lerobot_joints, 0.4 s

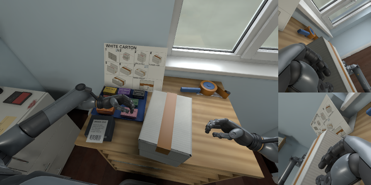R joints -24 52 12 111 142 -71 9, 368 -246 178, -34 94 6, 93 35 -14, 13, tips 17 32 124, 25 61 125, 6 61 124, -14 62 121. L joints 6 56 -20 107 143 -62 11, 416 107 178, -58 -81 8, -80 58 16, 13, tips 17 -32 124, 25 -62 124, 6 -62 125, -14 -62 121. Torso joints 717. Base. Camera 128 12 621, 66 11 -74, 16 -99 0
{"right_j1.pos": -23.8, "right_j2.pos": 52.4, "right_j3.pos": 12.0, "right_j4.pos": 111.0, "right_j5.pos": 142.2, "right_j6.pos": -70.8, "right_j7.pos": 8.6, "right_grip.pos": 13, "right_thumb_x.pos": 16.7, "right_thumb_y.pos": 32.0, "right_thumb_z.pos": 123.7, "right_index_x.pos": 24.8, "right_index_y.pos": 61.5, "right_index_z.pos": 124.7, "right_middle_x.pos": 5.6, "right_middle_y.pos": 61.4, "right_middle_z.pos": 124.3, "right_ring_x.pos": -14.0, "right_ring_y.pos": 62.3, "right_ring_z.pos": 120.6, "left_j1.pos": 6.4, "left_j2.pos": 56.1, "left_j3.pos": -19.6, "left_j4.pos": 107.1, "left_j5.pos": 142.6, "left_j6.pos": -61.9, "left_j7.pos": 10.5, "left_grip.pos": 13, "left_thumb_x.pos": 16.7, "left_thumb_y.pos": -32.5, "left_thumb_z.pos": 123.8, "left_index_x.pos": 24.8, "left_index_y.pos": -61.6, "left_index_z.pos": 124.4, "left_middle_x.pos": 5.6, "left_middle_y.pos": -61.5, "left_middle_z.pos": 124.9, "left_ring_x.pos": -13.9, "left_ring_y.pos": -61.7, "left_ring_z.pos": 121.2, "t1.pos": 717.4, "forward.pos": 0.0, "left.pos": 0.0, "turn_left.pos": 0.0}

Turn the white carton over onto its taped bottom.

{"right_j1.pos": -27.4, "right_j2.pos": 58.9, "right_j3.pos": 8.7, "right_j4.pos": 114.9, "right_j5.pos": 141.4, "right_j6.pos": -63.3, "right_j7.pos": 36.6, "right_grip.pos": 13, "right_thumb_x.pos": 16.3, "right_thumb_y.pos": 32.1, "right_thumb_z.pos": 123.4, "right_index_x.pos": 24.6, "right_index_y.pos": 61.4, "right_index_z.pos": 124.1, "right_middle_x.pos": 5.6, "right_middle_y.pos": 61.6, "right_middle_z.pos": 124.2, "right_ring_x.pos": -14.2, "right_ring_y.pos": 62.3, "right_ring_z.pos": 120.7, "left_j1.pos": 8.8, "left_j2.pos": 63.6, "left_j3.pos": -27.2, "left_j4.pos": 111.4, "left_j5.pos": 142.6, "left_j6.pos": -54.2, "left_j7.pos": 39.7, "left_grip.pos": 13, "left_thumb_x.pos": 16.7, "left_thumb_y.pos": -32.2, "left_thumb_z.pos": 123.8, "left_index_x.pos": 24.5, "left_index_y.pos": -61.8, "left_index_z.pos": 124.4, "left_middle_x.pos": 5.6, "left_middle_y.pos": -61.7, "left_middle_z.pos": 124.9, "left_ring_x.pos": -14.2, "left_ring_y.pos": -62.2, "left_ring_z.pos": 121.2, "t1.pos": 716.5, "forward.pos": 0.0, "left.pos": 0.0, "turn_left.pos": 0.0}
